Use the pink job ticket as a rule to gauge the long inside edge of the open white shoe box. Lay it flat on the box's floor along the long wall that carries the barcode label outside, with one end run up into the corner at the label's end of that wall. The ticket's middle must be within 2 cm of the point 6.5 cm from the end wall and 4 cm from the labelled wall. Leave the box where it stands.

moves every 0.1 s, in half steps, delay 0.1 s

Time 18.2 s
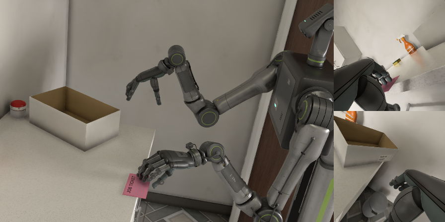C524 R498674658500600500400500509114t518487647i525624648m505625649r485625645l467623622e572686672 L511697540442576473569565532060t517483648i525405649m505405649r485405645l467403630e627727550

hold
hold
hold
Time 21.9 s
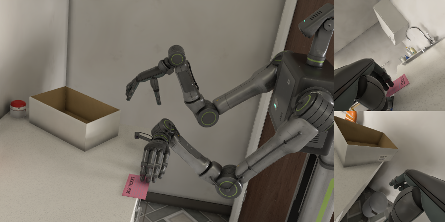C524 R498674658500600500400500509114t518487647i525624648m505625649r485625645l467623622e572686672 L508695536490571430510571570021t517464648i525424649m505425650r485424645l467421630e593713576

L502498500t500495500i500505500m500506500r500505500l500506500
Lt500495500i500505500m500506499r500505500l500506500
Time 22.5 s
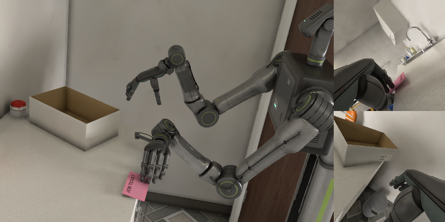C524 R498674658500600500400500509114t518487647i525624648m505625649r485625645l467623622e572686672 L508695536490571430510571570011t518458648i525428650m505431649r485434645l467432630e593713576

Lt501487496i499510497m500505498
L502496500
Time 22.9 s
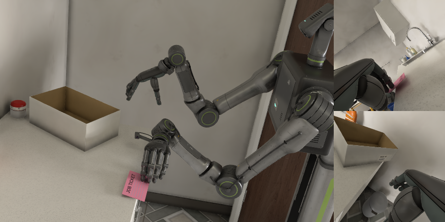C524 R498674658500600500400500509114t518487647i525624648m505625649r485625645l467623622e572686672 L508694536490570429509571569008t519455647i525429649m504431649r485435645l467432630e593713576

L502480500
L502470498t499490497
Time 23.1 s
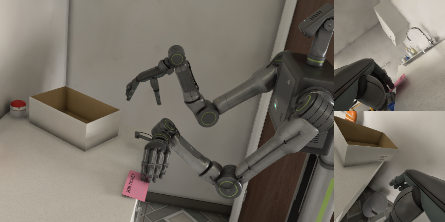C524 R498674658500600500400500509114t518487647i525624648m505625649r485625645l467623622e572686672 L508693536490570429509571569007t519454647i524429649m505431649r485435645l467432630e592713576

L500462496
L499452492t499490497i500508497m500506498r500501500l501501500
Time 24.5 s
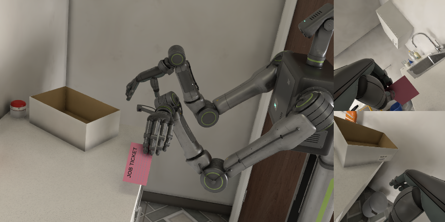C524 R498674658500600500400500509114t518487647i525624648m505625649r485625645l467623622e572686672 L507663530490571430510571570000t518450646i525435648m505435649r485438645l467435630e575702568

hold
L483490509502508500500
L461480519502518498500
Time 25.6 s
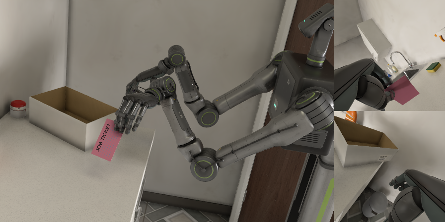C524 R498674658500600500400500509114t518487647i525624648m505625649r485625645l467623622e572686672 L480651542467574442539567563000t518450646i525435648m505435649r485438645l467435630e563691568

L414430575502552504500
L416428575502552504500
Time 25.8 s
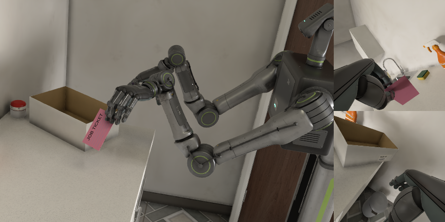C524 R498674658500600500400500509114t518487647i525624648m505625649r485625645l467623622e572686672 L472646548459575448548566558000t518450646i525435648m505435649r485438645l467435630e560686567

L420426576502554506500
L424426576500554506500
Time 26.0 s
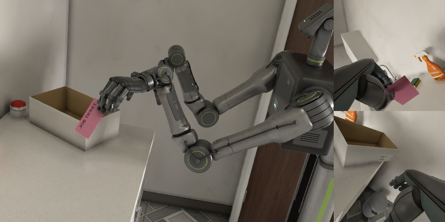C524 R498674658500600500400500509114t518487647i525624648m505625649r485625645l467623622e572686672 L465640554452575454555566551000t518450646i525435648m505435649r485438645l467435630e556682567

L426428576500552506500
L428430576500552504500t501493498i499507497m500506497r500501500
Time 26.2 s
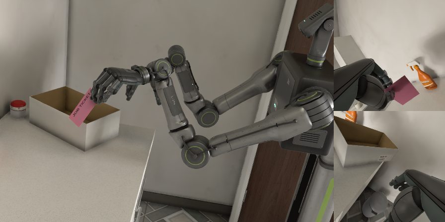C524 R498674658500600500400500509114t518487647i525624648m505625649r485625645l467623622e572686672 L457634560445574462561567542000t518450646i525435648m505435649r485438645l467435630e553677565

L428434576500552504500
L428442576498552504500
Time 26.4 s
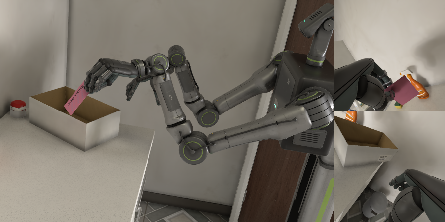C524 R498674658500600500400500509114t518487647i525624648m505625649r485625645l467623622e572686672 L451629567439574470566568533000t518451646i525435648m505435649r485438645l467435630e550672564

L428452576498552502500
L428462576498552500500
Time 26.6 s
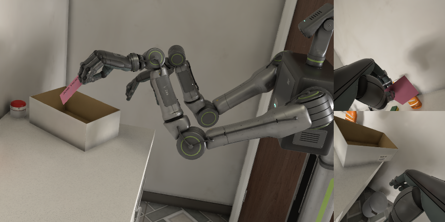C524 R498674658500600500400500509114t518487647i525624648m505625649r485625645l467623622e572686672 L444624573435573479570568523000t518451646i525435648m505436649r485438645l467435630e547667562

L432474577500552498500
L438488579500552496500
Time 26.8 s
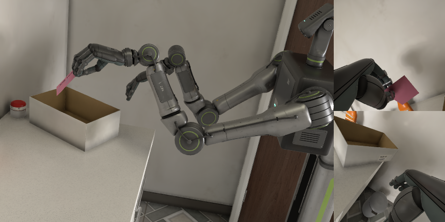C524 R498674658500600500400500509114t518487647i525624648m505625649r485625645l467623622e572686672 L438621580433573487572568512000t518451646i525435648m505436648r485439645l467435630e544662561

L446502582500552496500
L454512584500552496500
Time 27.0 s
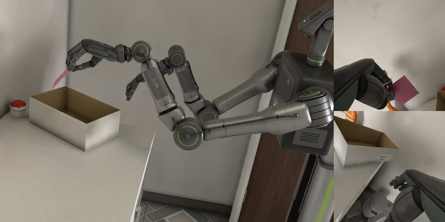C524 R498674658500600500400500509114t518487647i525624648m505625649r485625645l467623622e572686672 L432620586433575496575567501000t518451646i525435648m505436648r485439645l467435630e542657560

L464526585500552496500
L476536584502552496500
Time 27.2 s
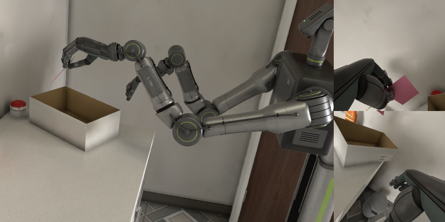C524 R498674658500600500400500509114t518487647i525624648m505625649r485625645l467623622e572686672 L428621593435576505575565490000t518451646i525435648m505436648r485439645l467435630e541653560

L488548579502552498500
L498560576502550502500
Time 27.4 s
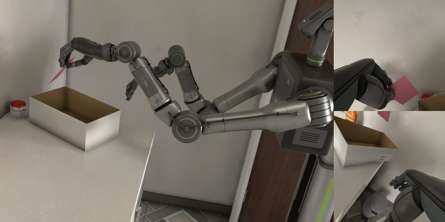C524 R498674658500600500400500509114t518487647i525624648m505625649r485625645l467623622e572686672 L425624601438577514574564479000t518451646i525435648m505436648r485439645l467435630e540650560

L504576572502548504500
L505590568504544506500
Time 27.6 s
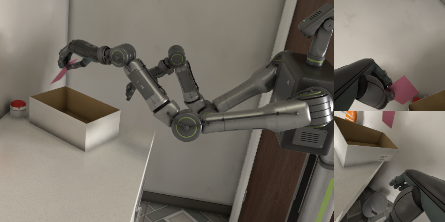C524 R498674658500600500400500509114t518487647i525624648m505625649r485625645l467623622e572686672 L424628607441577523570564469000t518451646i525435648m505436648r485439645l467435630e540650560

L501600560504534504500
L494606555504522504500
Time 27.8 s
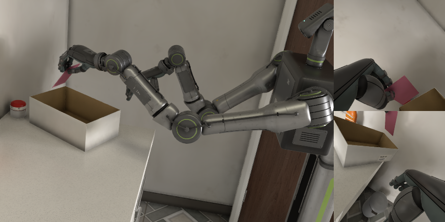C524 R498674658500600500400500509114t518487647i525624648m505625649r485625645l467623622e572686672 L424635613443576531565565460000t518451646i525435648m505436648r485439645l467435630e541652560

L490610547502512502500
L487608541
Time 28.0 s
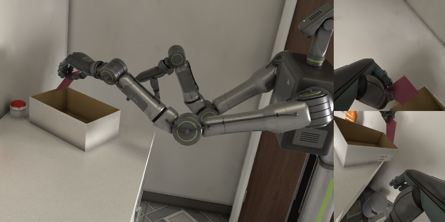C524 R498674658500600500400500509114t518487647i525624648m505625649r485625645l467623622e572686672 L424643618445575536561566456000t518451646i525435648m505436648r485439645l467435630e541654562

L487602537
L489592533
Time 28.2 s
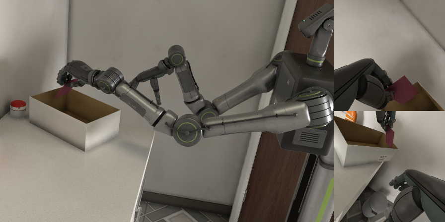C524 R498674658500600500400500509114t518487647i525624648m505625649r485625645l467623622e572686672 L422653622446575538560566455000t518451646i525435648m505436648r485439645l467435630e542657564

L490576527
L494562523
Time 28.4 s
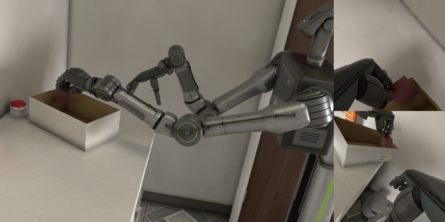C524 R498674658500600500400500509114t518487647i525624648m505625649r485625645l467623622e572686672 L421661625446575538560566455000t518451646i525435648m505436648r485439645l467435630e543657567

L495550518
L499542516t501495499i500506498m500504498l500501500
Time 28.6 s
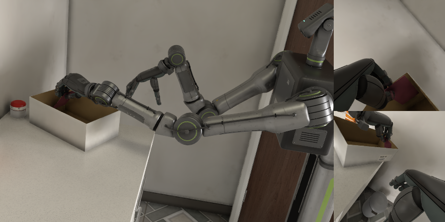C524 R498674658500600500400500509114t518487647i525624648m505625649r485625645l467623622e572686672 L419667626446575538560566455000t518451646i525435648m505436648r485439645l467435630e543657569

L503526510t500498499i500502499m500501499l500501500
L504512504t500500499i500499500m500499500l500499500
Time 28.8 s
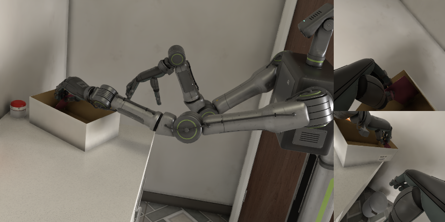C524 R498674658500600500400500509114t518487647i525624648m505625649r485625645l467623622e572686672 L419671628446575538560566455000t518451646i525435648m505436648r485439645l467436630e543656570

Lt500500499r500499500
Lt500501500i500499500m500499500r500498500l500498500
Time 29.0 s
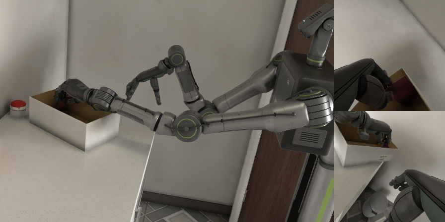C524 R498674658500600500400500509114t518487647i525624648m505625649r485625645l467623622e572686672 L418673629446575538560566455000t518452646i525434648m505435649r485439645l467436630e543656571

Li500499500m500499500r500498500l500498500
Lt500502500i500498500m500498500r500497500l500497500
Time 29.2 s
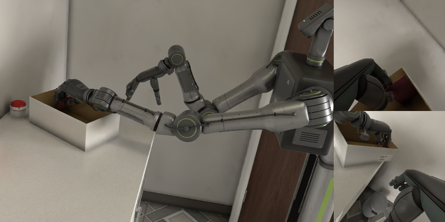C524 R498674658500600500400500509114t518487647i525624648m505625649r485625645l467623622e572686672 L418673628445575538560566455001t518453646i525433648m505434649r485438645l467435630e543656571

Lt500502500
Lt500503501m500497500r500497500l500497500
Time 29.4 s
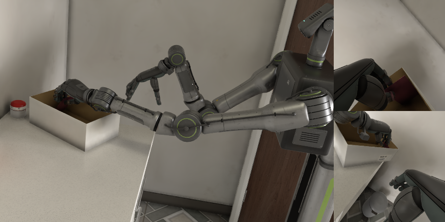C524 R498674658500600500400500509114t518487647i525624648m505625649r485625645l467623622e572686672 L418673629445575538560566455003t517453646i525432648m505433649r485436645l467433630e543655571

L516490497498500498500t500503501i500499500m500497500r500495500l500495500
L521484492496500494500t500505501i500497500m500496500r500493500l500493500
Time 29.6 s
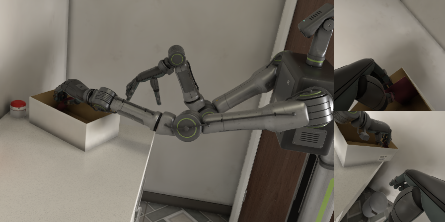C524 R498674658500600500400500509114t518487647i525624648m505625649r485625645l467623622e572686672 L418673629446575538560566455006t517455646i525431648m505432649r485434645l467431630e543655571

L527482488493500490500t501505501i500497501r500494500
L527486486493498488500i500497501
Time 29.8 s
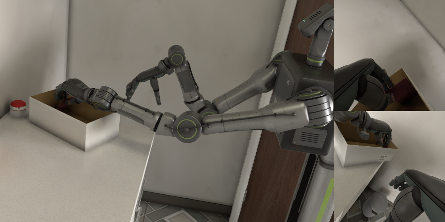C524 R498674658500600500400500509114t518487647i525624648m505625649r485625645l467623622e572686672 L419672628446576537561565454010t517457647i525430648m505429649r485430645l467427630e543657570

L529502484491498485500
L531520482489498483500t500501500
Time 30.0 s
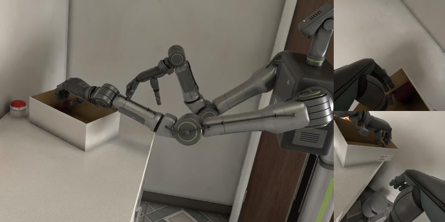C524 R498674658500600500400500509114t518487647i525624648m505625649r485625645l467623622e572686672 L421671627449578536563562453015t518460648i525428649m505428649r485427645l467425630e544659569

L531534482486498481500
L529540482486498481500
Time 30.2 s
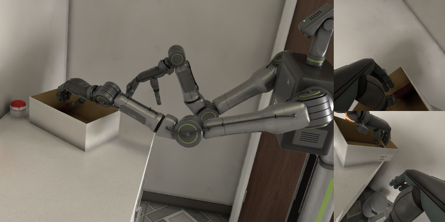C524 R498674658500600500400500509114t518487647i525624648m505625649r485625645l467623622e572686672 L423672625452581533566558452015t518461648i525428649m505428649r485427645l467424630e544660569

L525542486486496481500
L521546488486496479500
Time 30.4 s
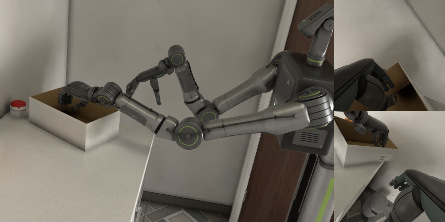C524 R498674658500600500400500509114t518487647i525624648m505625649r485625645l467623622e572686672 L426676624456585530569553451016t518461648i525428649m505428649r485427645l467424630e545662568

L517548491486498479500
L515546493486498481500
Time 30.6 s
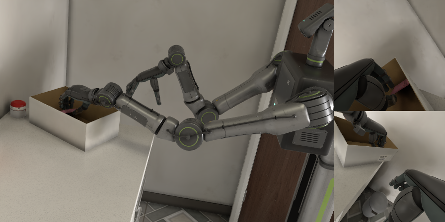C524 R498674658500600500400500509114t518487647i525624648m505625649r485625645l467623622e572686672 L428680623461588526573547450016t518461648i525428649m505428649r485427645l467424630e545662568

L517538491489498483500
L519526488491498487500
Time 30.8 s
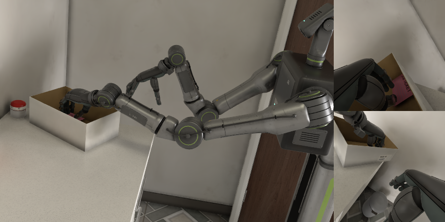C524 R498674658500600500400500509114t518487647i525624648m505625649r485625645l467623622e572686672 L429684622466591523575541448016t518461648i525428649m505428649r485427645l467424630e545661569

L517512491
hold
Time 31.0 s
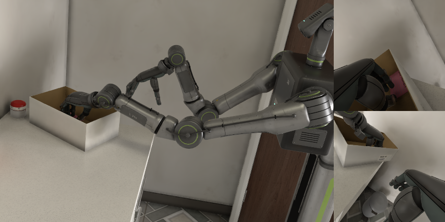C524 R498674658500600500400500509114t518487647i525624648m505625649r485625645l467623622e572686672 L430687621470593520577536448016t518461648i525428649m505428649r485427645l467424630e545661569

hold
hold
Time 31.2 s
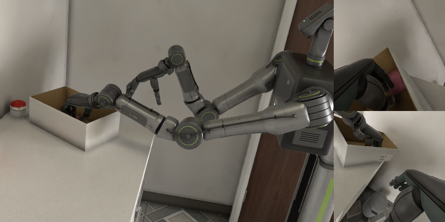C524 R498674658500600500400500509114t518487647i525624648m505625649r485625645l467623622e572686672 L431688620472594519578534448016t518461648i525428649m505428649r485427645l467424630e545662569

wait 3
L506496502
hold
hold
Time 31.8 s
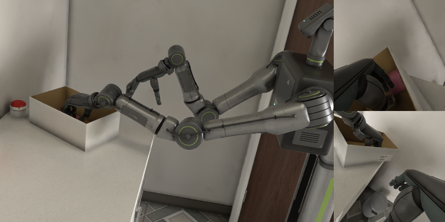C524 R498674658500600500400500509114t518487647i525624648m505625649r485625645l467623622e572686672 L431688620472594519578534448016t518461648i525428649m505428649r485427645l467424630e545662569

L504496500
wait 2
L504478498
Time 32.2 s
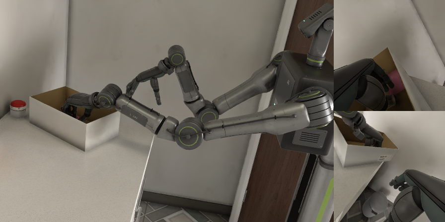C524 R498674658500600500400500509114t518487647i525624648m505625649r485625645l467623622e572686672 L431688620472594519578534448016t518461648i525428649m505428649r485427645l467424630e545662569

L504460496t500502500i500498500m500497500r500498500l501498500
L504436494t500506500i500494500m500494500r500494500l501494500
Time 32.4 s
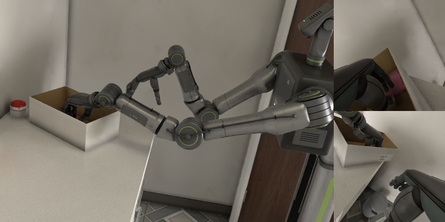C524 R498674658500600500400500509114t518487647i525624648m505625649r485625645l467623622e572686672 L431687620472594519578534448016t518461648i525427649m505428649r485427645l467424630e545662569

L503424492t500509500i500491500m500491500r500491500l500491500
L501406492t500510500i500490500m500490500r500490500l500490500
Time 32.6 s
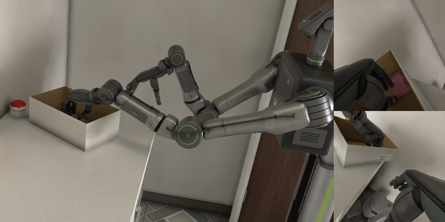C524 R498674658500600500400500509114t518487647i525624648m505625649r485625645l467623622e572686672 L431682619472594519578534448024t518465648i525424649m505423649r485423645l468420630e544661568

L500394494t500511500i500490500m500490500r500490500l500490500
L498382494t500507500i500493500r500493500
